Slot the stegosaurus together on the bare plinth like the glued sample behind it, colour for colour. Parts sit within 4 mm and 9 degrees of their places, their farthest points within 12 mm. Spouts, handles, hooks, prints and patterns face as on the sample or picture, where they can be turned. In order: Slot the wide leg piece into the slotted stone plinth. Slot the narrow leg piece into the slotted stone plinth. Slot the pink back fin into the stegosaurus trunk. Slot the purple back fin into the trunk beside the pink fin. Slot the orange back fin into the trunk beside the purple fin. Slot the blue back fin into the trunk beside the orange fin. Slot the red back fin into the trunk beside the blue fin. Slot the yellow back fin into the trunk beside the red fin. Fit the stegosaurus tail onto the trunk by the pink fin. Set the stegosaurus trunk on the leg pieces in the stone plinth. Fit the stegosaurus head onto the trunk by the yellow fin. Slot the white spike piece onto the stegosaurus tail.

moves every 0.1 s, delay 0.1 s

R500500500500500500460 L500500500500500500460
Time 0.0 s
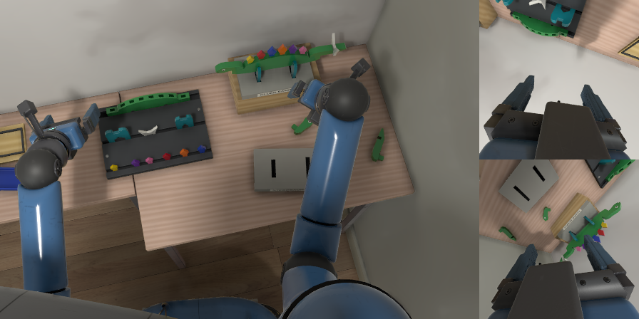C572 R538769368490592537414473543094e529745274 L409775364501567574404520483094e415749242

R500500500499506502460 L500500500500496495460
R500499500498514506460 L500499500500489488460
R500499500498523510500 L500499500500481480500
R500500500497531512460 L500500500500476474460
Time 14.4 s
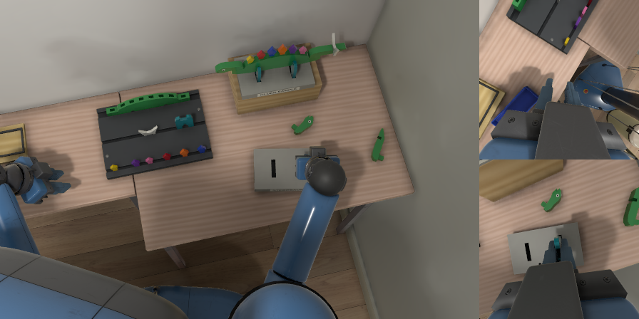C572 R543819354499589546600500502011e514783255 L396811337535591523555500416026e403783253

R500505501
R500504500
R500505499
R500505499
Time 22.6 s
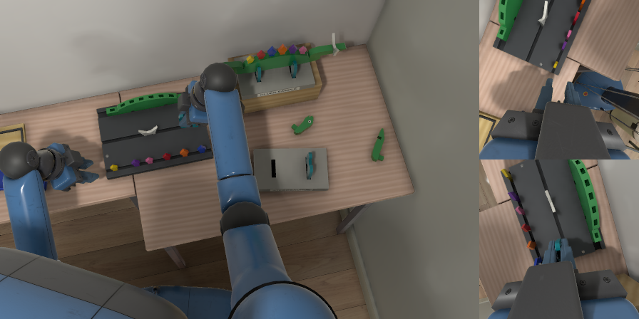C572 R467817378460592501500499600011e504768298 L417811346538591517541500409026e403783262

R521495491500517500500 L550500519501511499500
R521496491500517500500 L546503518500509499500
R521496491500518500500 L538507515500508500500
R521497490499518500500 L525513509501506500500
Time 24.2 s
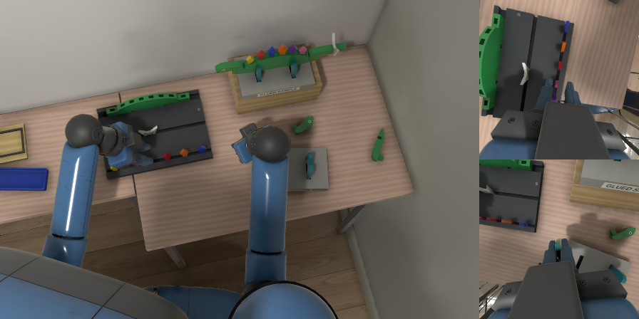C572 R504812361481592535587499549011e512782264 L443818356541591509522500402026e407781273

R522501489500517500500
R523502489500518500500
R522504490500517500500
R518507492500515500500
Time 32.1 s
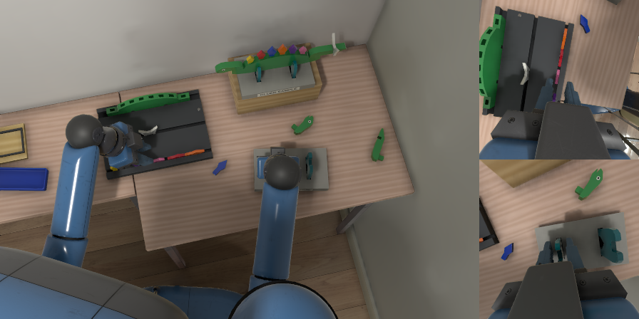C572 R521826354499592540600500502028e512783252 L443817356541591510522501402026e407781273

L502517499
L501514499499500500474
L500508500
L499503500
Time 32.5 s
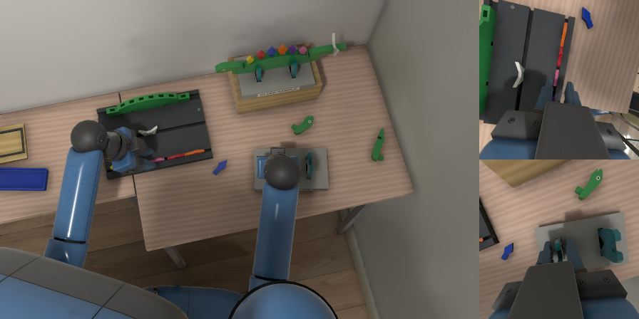C572 R521826354499592540600500502028e512783252 L444824355541591509522500402026e407781271

hold
hold
hold
hold
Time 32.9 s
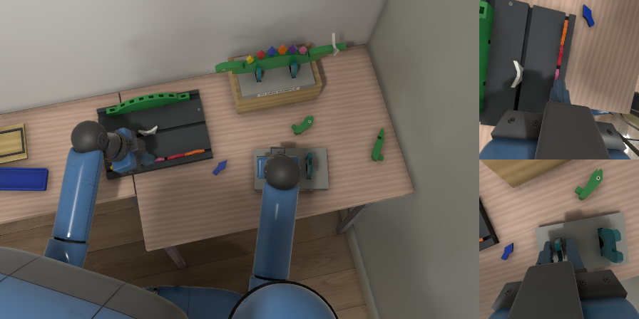C572 R521826354499592540600500502028e512783252 L444825355541591509522500402000e407781271

hold
R500491500 L501497500501500503500
R500482500 L502494501501500506526
R500477500 L504494502500500510500
R500476500 L506496503499500514500
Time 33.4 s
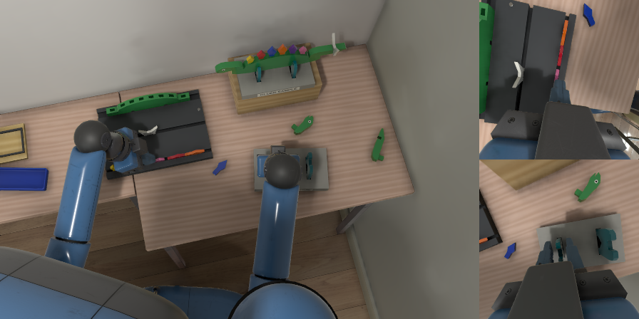C572 R521821354499592540600500502028e512783253 L444824355535593510522502402000e408781273

R500479500 L508498505499500516500
R500484500 L508499506498500517500
R500491500 L506499506498499517500
L505499506498499517500
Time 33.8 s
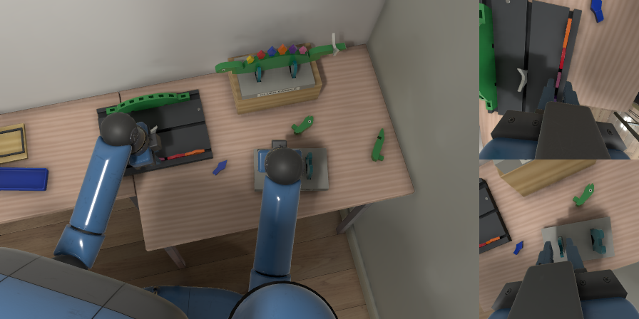C572 R521812354499592540600500502028e512783255 L448823358511599507521505402026e414778280

R500499500 L505499506497499517500
L505499505496499517500
L505499505495499517500
L504499505495499517500
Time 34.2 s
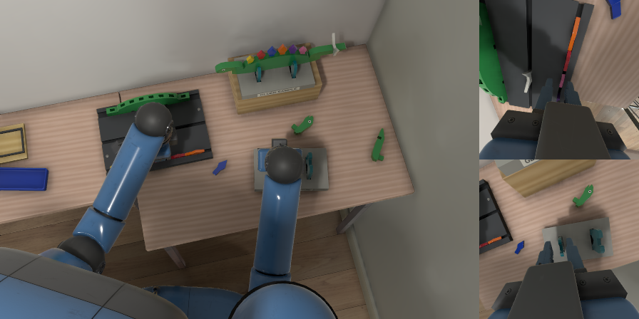C572 R521812354499592540600500502028e512783255 L450823360488599503521506403026e421775287

L504500503495499517500
L503501500495499516500
L500500495495500516500
L496500492495500516500
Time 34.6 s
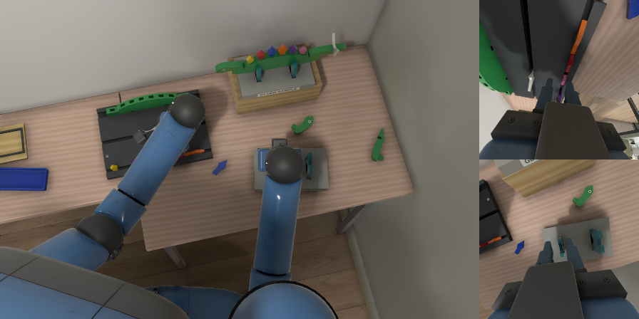C572 R521812355499592540600500502028e512783255 L451823361463593495522503402026e431767296

L495499491495500514500
L495499492495500512500
L497501495496500509500
L498503497498499506500
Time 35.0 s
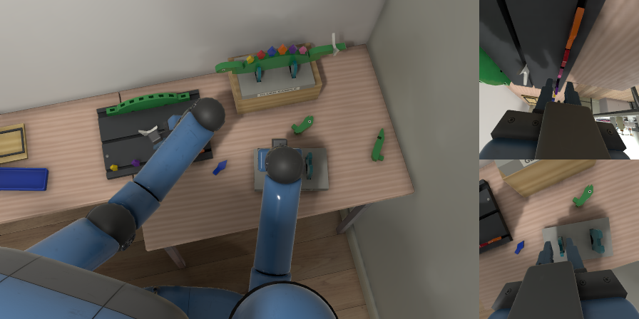C572 R521812354499592540600500502028e512783255 L449823357442580487521500402026e438761301

hold
L499501499500500501500
hold
L500500500
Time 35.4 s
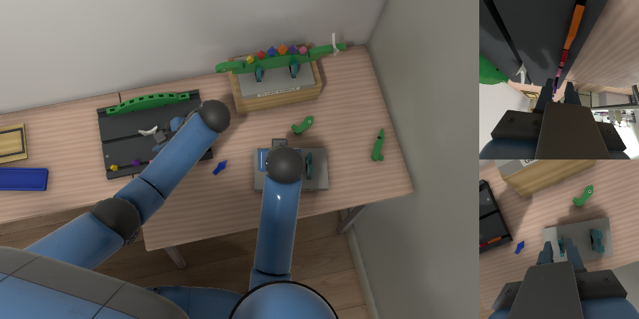C572 R521812354499592540600500502028e512783255 L449824357438577486522500402026e439760302

hold
L500501500
L498506501
L496512501
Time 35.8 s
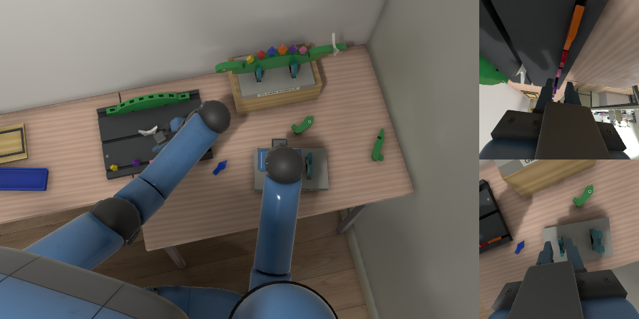C572 R521812354499592540600500502028e512783255 L449824357438578486522500402026e439760302

L496512501
L498509500500500499474
L500504500
L500502500
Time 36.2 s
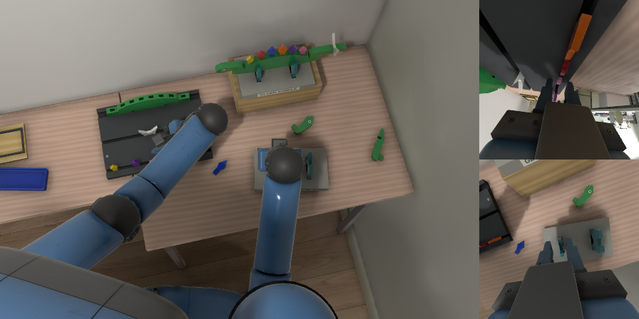C572 R521812354499592540600500502028e512783255 L447829357439578486522500402026e439759303

hold
hold
hold
hold
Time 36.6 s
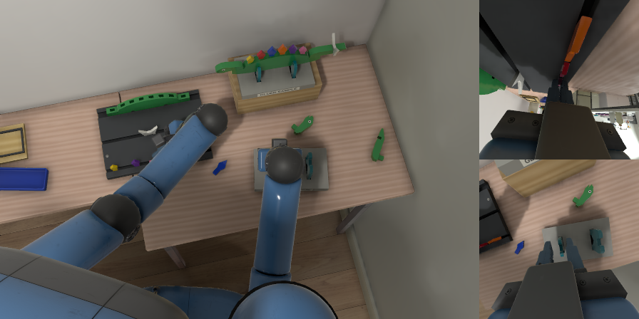C572 R521812354499592540600500502028e512783255 L448829357439578486522500402006e439759303

hold
hold
L501498500501500497500
L501497500501500492500
L500497500502500488500
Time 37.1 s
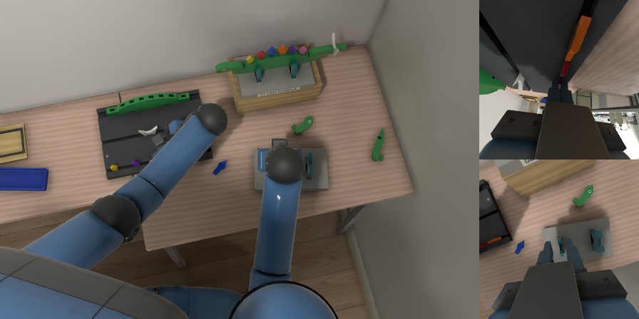C572 R521812354499592540600500502028e512783255 L448829357441579486522500402005e438760302

L500496500503500485500
L500497500504500483500
L501498500504500483500
L501498500504500484500
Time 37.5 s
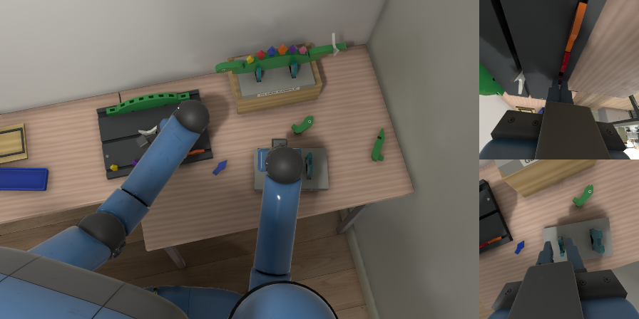C572 R521812354499592540600500502028e512783255 L448828357460591490522499402005e430768295

L500498500503500484500
L500499500503500484500
L500499500504500483500
L499499500504500483500
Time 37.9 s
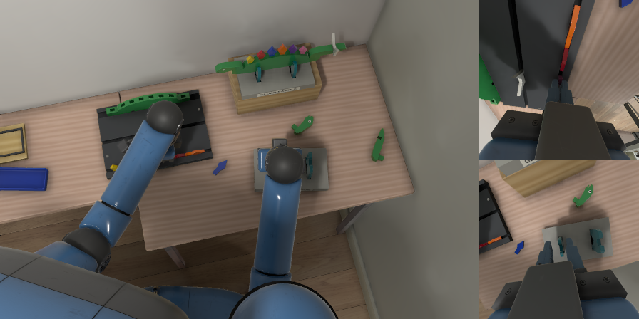C572 R521812354499592540600500502028e512783255 L448827357484599495522499402005e422774289

L499500499504500483500
L499500499504500484500
L499500500504500484500
L499500500503500483500
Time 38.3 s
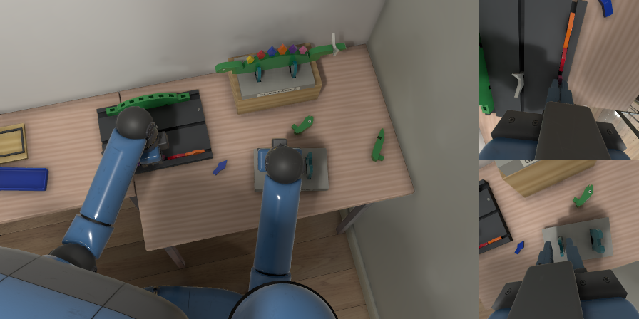C572 R521812354499592540600500502028e512783255 L448827357510600502521500402005e414778282

L499500500503500483500
L499500500504500484500
L498501499504500484500
L498501499504500483500
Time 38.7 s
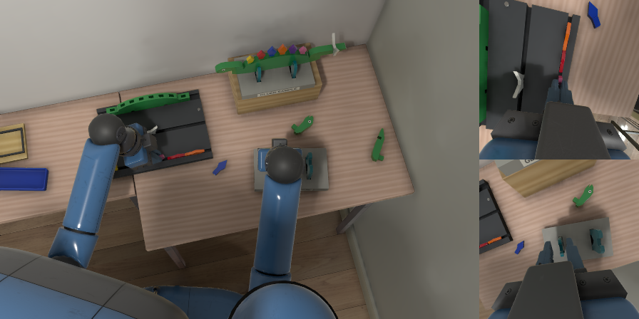C572 R521812354499592540600500502028e512783255 L447827357537592508521500402005e408780274

L498501500504500483500
L498503499503500483500
L498503499503500484500
L498503500503500488500
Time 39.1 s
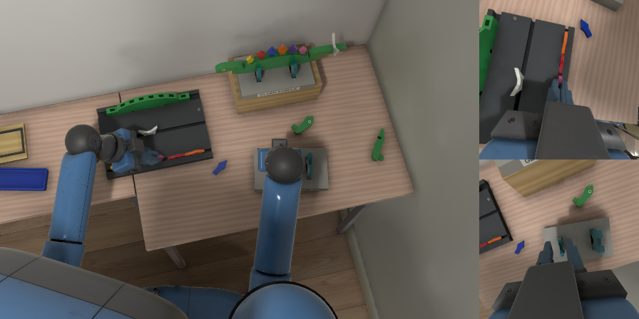C572 R521812354499592540600500502028e512783255 L447827357557581512521499402005e405781271

L498502500502500492500
L499501500
hold
hold
